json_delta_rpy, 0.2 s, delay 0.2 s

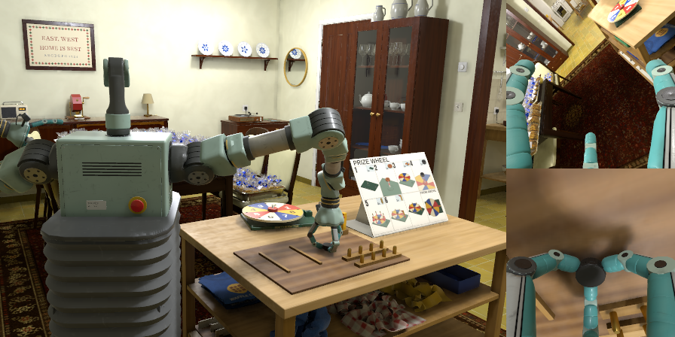R 144 -645 12, 0 -1 -100, -35 -93 0, 29, tips 0 -23 133, 20 12 133, -18 11 134. L 436 310 317, 39 -85 -35, -92 -33 -21, 142, tips 0 82 147, 71 -41 147, -71 -41 147. Base. Camera -1226 -270 572, 97 -9 -20, -8 -100 2

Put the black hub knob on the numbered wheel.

{"right": {"position": {"x": 0.2, "y": -0.4, "z": 15.6}, "rotation": {"roll": 0.1, "pitch": 0.2, "yaw": 0.5}, "grip": 0.08, "thumb": {"thumb_x": 0.0, "thumb_y": 2.3, "thumb_z": -1.4}, "index": {"index_x": -2.7, "index_y": -1.8, "index_z": -2.3}, "middle": {"middle_x": 2.8, "middle_y": -1.8, "middle_z": -2.4}}}
